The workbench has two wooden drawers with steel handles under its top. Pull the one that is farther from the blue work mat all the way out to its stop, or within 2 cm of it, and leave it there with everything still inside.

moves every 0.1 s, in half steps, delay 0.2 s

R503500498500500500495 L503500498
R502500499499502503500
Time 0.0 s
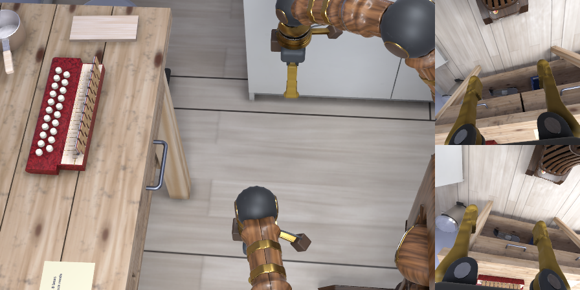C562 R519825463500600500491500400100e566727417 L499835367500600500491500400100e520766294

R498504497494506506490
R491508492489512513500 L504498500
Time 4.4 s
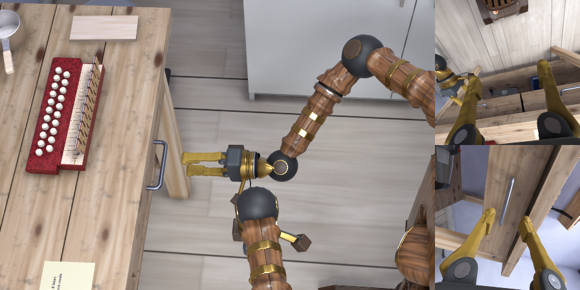C562 R457871434401509509491400501044e561824473 L499835367500600500491500400100e520766294

R483502498
R461504499
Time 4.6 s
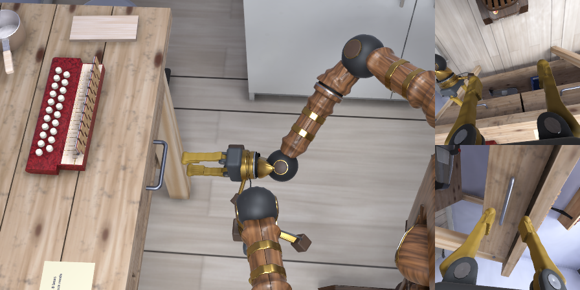C562 R457871434401509509491400501044e561824473 L499835367500600500491500400100e520766294

R436506501
R429508504
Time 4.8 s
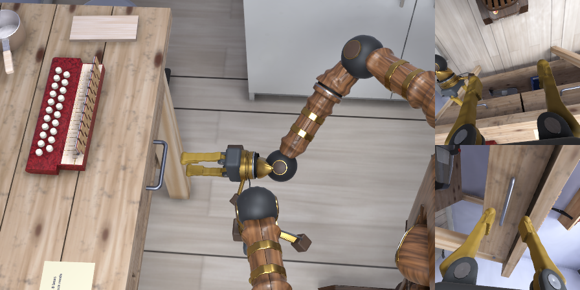C562 R453872434401509509491400501044e559825471 L499835367500600500491500400100e520766294

R436506504
R452502504
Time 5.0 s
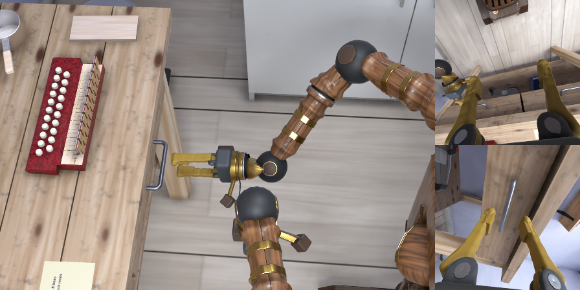C562 R448873434401509509491400501044e556826468 L499835367500600500491500400100e520766294

R474498503
R489498501
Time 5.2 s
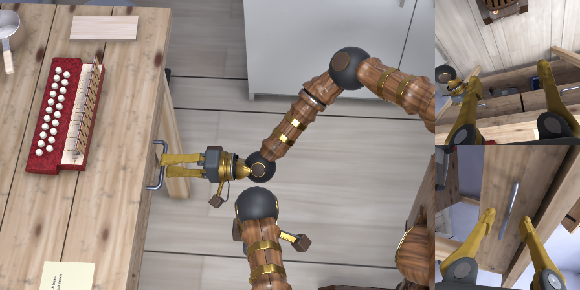C562 R442873435401509509491400501044e553826465 L499835367500600500491500400100e520766294

R500498500
R502498499500500500460
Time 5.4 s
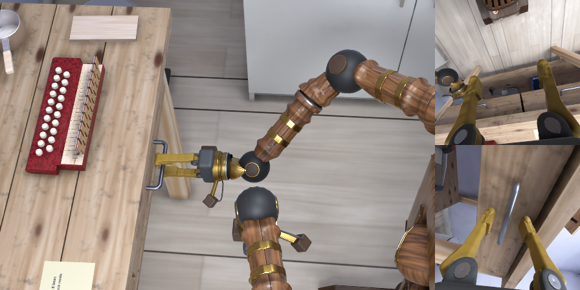C562 R441873435401509509491400501044e552826464 L499835367500600500491500400100e520766294

R503496498500500500460
R503496498500500500460
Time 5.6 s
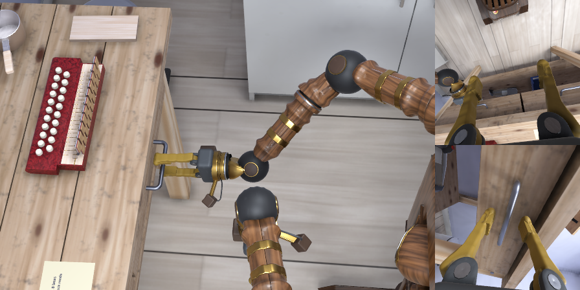C562 R441874435401509509491400501042e552826464 L499835367500600500491500400100e520766294

R504496500500500500472
R504494500501500502500e492516482
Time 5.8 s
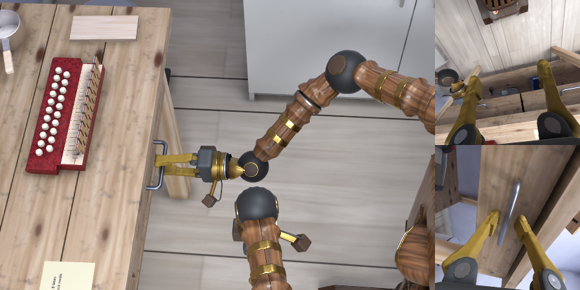C562 R441874435401510509491400501010e552826464 L499835367500600500491500400100e520766294

hold
R509492500
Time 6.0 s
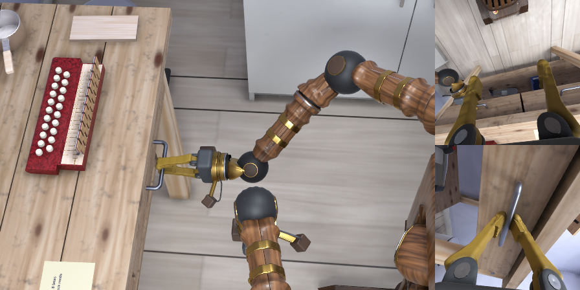C562 R441874435401509509491400501007e552826464 L498835367500600500491500400100e520766294

R518492499
R535490496
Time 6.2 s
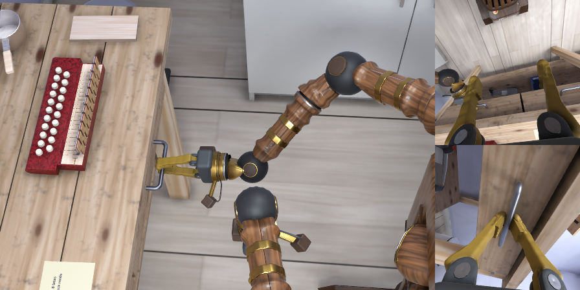C562 R441874435401510509490400501001e552827464 L498835367500600500491500400100e520766294

R556490494
R578490493
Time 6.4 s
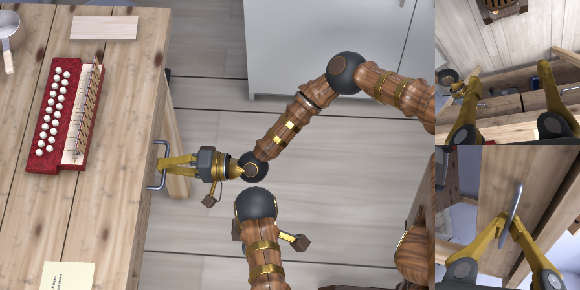C562 R442874435401510509491400501001e553827465 L498835367500600500491500400100e520766294

R603490490
R620490490
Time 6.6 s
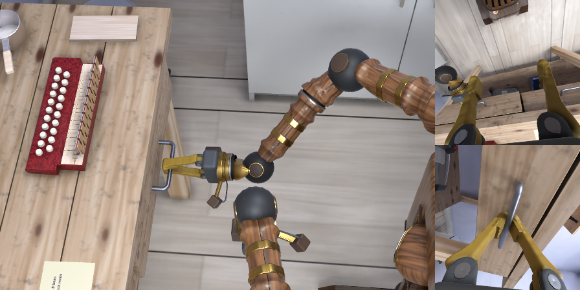C562 R447874434401510509490400501001e556827467 L498835367500600500491500400100e520766294

R633490487
R639490486e554504534
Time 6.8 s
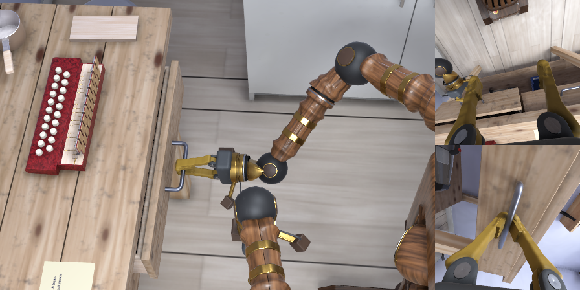C562 R457874433401510509490400501001e560826471 L498835367500600500491500400100e520766294

R642492487e553506530
R643492486e554506527
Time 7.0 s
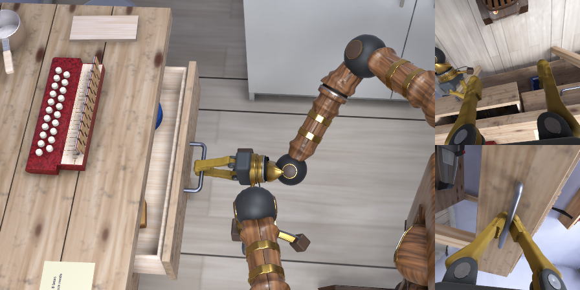C562 R468874432401509509491400501001e566826475 L498835367500600500491500400100e520766294

R643492486e550502524
R642492487e548502521
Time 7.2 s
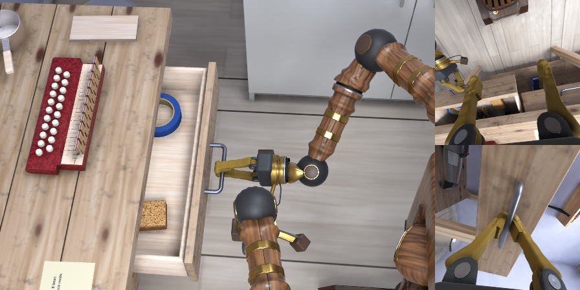C562 R480874431401509509491400501001e572826478 L498835367500600500491500400100e520766294

R636492485e544502517
R630492486e542504513
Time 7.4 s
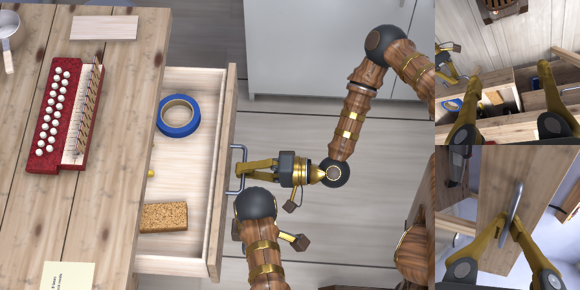C562 R492874430401509509491400501001e577826481 L498835367500600500491500400100e520766294

R617492487
R606492488
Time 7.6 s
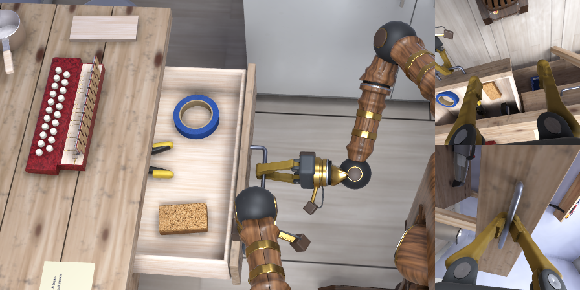C562 R503874429401509510491400501001e582826482 L498835367500600500491500400100e520766294

R590492488
R577492491
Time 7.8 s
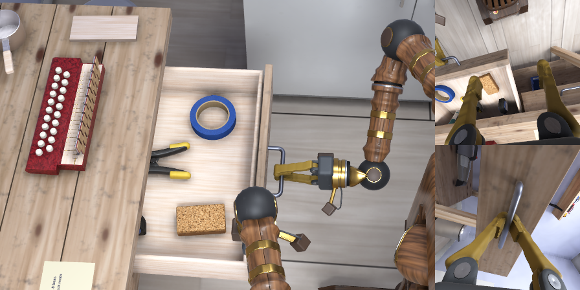C562 R512874428401509510491400501001e585827483 L498835367500600500491500400100e520766294

R562492492
R551492492
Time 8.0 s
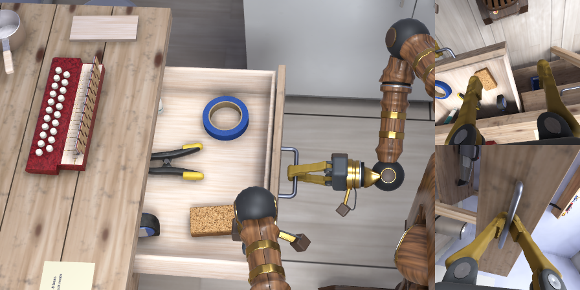C562 R520874428401509510491400501001e587827484 L498835367500600500491500400100e520766294

R542492493
R534492495
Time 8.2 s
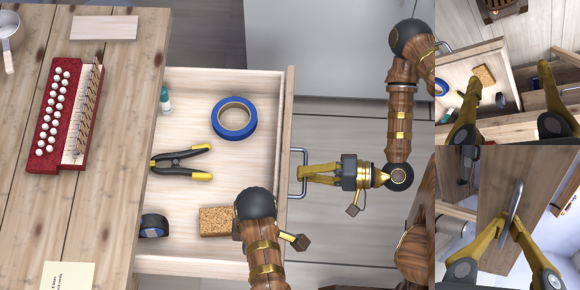C562 R523874428401509510491400501001e589827484 L498835367500600500491500400100e520766294

R525492495
hold
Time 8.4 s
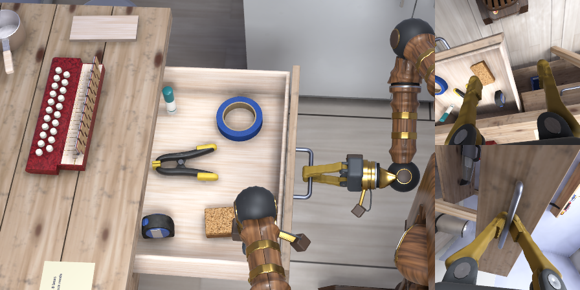C562 R524874427401509510491400501001e589827484 L498836367500600500491500400100e520766294

hold
R525492495500498500539
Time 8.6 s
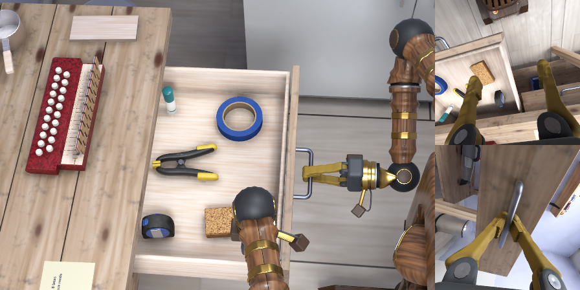C562 R524874427401509510491400501001e589827484 L498836367500600500491500400100e520766294

L508496498
hold
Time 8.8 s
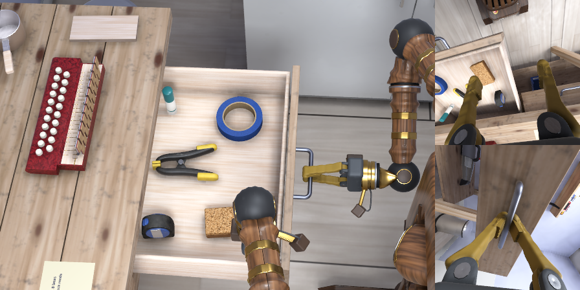C562 R525873427401508509492400501010e589827484 L498835367500600500491500400100e520766294

hold
R500504500
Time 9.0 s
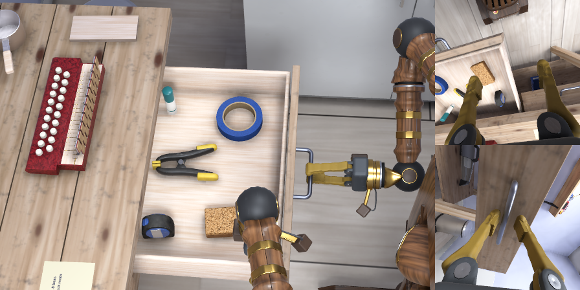C562 R527873427401509509491400501045e590827484 L499835367500600500491500400100e520766294

hold
R506500499500500500535
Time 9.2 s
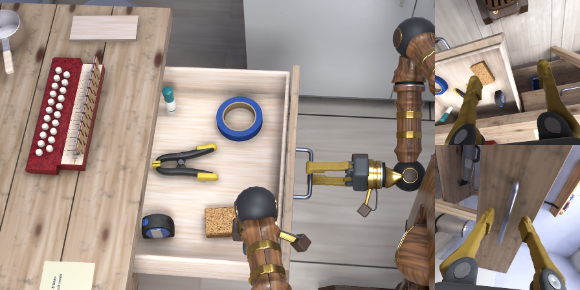C562 R527873427401509509491400501045e590827484 L498835367500600500491500400100e520766294

R520500498
R537500497
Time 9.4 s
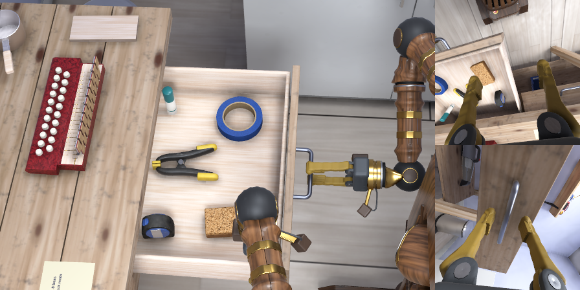C562 R527873427401509509491400501051e590827484 L499835367500600500491500400100e520766294

R564500500
R582500507
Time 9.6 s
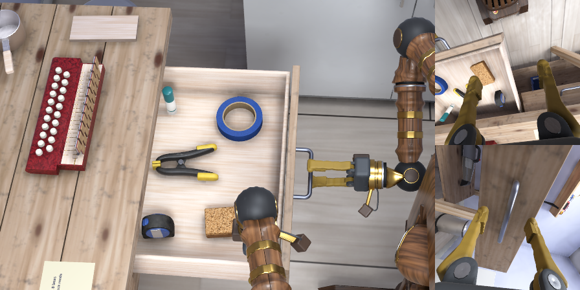C562 R529873427401509509491400501080e591827484 L498835367500600500491500400100e520766294

R591500515e536494507
R589500523
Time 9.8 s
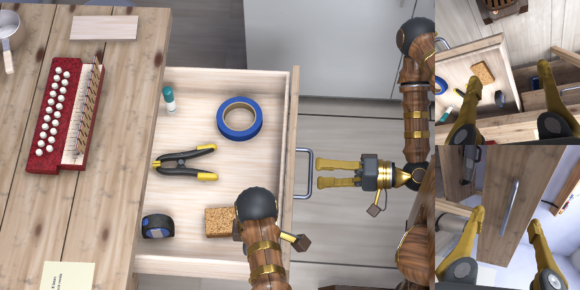C562 R536873427401509509491400501080e594827485 L498835367500600500491500400100e520766294

R572500526
R552500523
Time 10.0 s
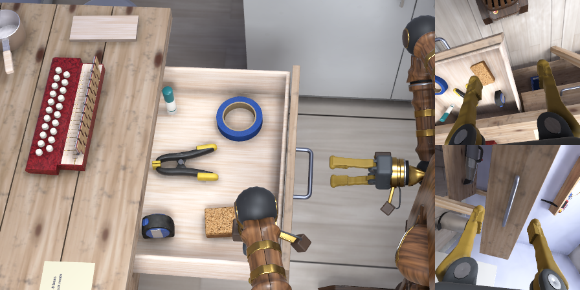C562 R544873429401509509491400501080e598826486 L499835367500600500491500400100e520766294

R529500516501500502500
hold
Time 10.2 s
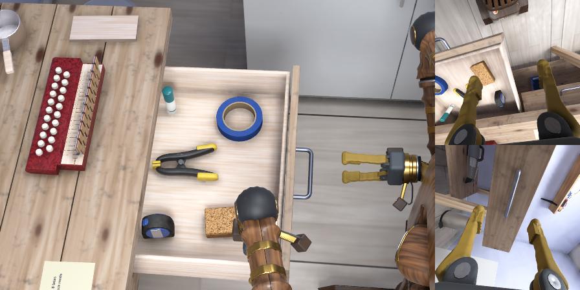C562 R549873431401509509491400501080e600825487 L499835367500600500491500400100e520766294

hold
hold
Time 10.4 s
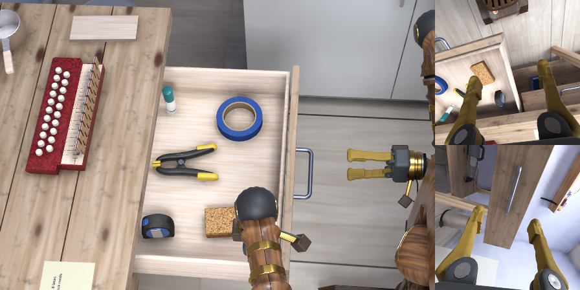C562 R550873432401509509491400501080e601824487 L498835367500600500491500400100e520766294

hold
hold
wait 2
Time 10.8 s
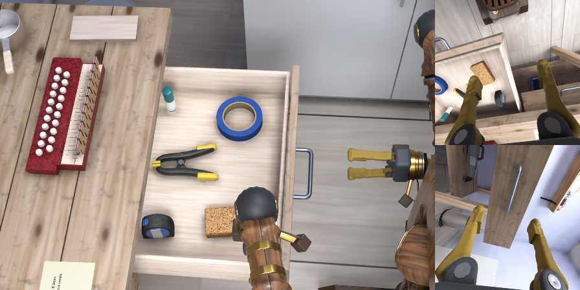C562 R550873432401509509491400501080e601824487 L499835367500600500491500400100e520766294

hold
hold
hold
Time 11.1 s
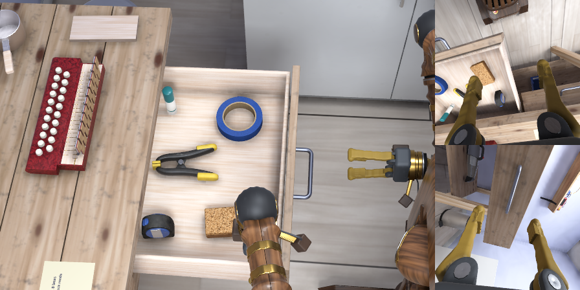C562 R550873432401509509491400501080e601824487 L499835367500600500491500400100e520766294

hold
hold
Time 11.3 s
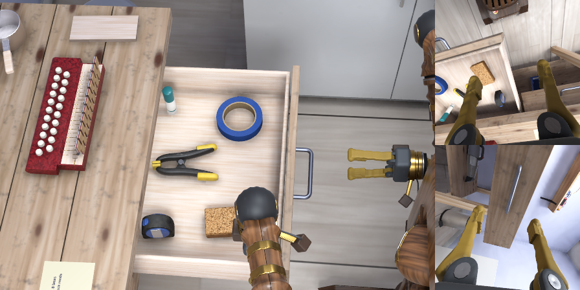C562 R550873432401509509491400501080e601824487 L499835367500600500491500400100e520766294

hold
hold
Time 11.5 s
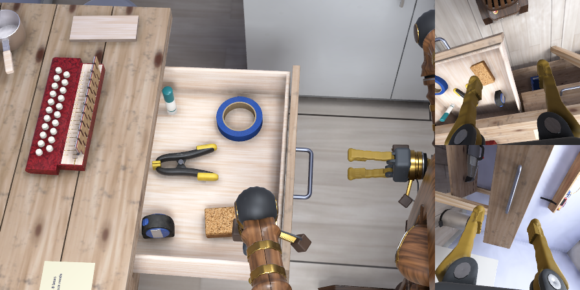C562 R550873432401509509491400501080e601824487 L499835367500600500491500400100e520766294

hold
hold
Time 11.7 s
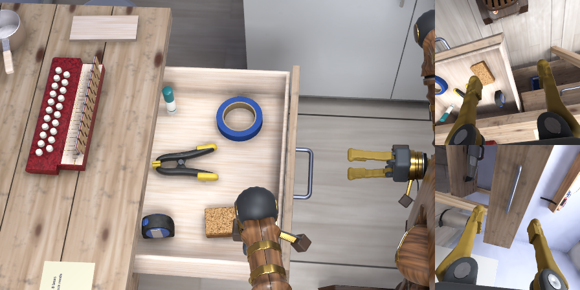C562 R550873432401509509491400501080e601824487 L499835367500600500491500400100e520766294

hold
hold
